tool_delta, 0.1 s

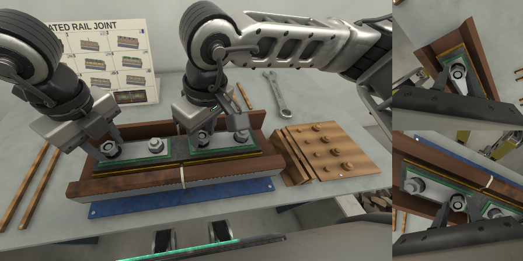R 14 286 203, 0 100 0, -72 0 -69, 40. L -194 286 173, 0 100 0, 52 0 86, 40. Base. Head -8 53. Camera 445, 0 79 61, 100 0 0

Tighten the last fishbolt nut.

R500500500500500457500 L500500500501500456500 B500500500
